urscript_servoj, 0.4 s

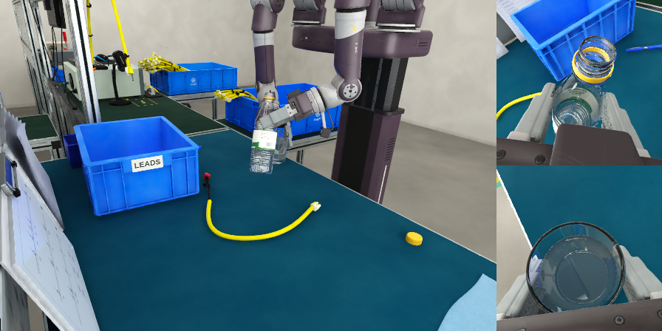R joints -18 63 52 75 137 51 -10, 365 36 54, 26 65 -72, 93 -37 0, 81. L joints 13 54 46 90 -42 -70 -33, 490 141 172, 75 -48 -46, -65 -65 -38, 58. Torso joints 873. Camera 1021 817 425, -53 -75 -40, -83 56 3
servoj([-0.3157, 1.1058, 0.9098, 1.3011, 2.3870, 0.8923, -0.1741]) # right
rq_move(35) # right
servoj([0.2202, 0.9474, 0.7944, 1.5721, -0.7378, -1.2239, -0.5767]) # left
rq_move(99) # left
set_torso([0.873])

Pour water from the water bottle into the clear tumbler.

servoj([-0.3182, 1.0752, 0.9198, 1.3248, 2.3936, 0.8964, -0.1797]) # right
rq_move(63) # right
servoj([0.2207, 0.9459, 0.7960, 1.5738, -0.7372, -1.2268, -0.5800]) # left
rq_move(134) # left
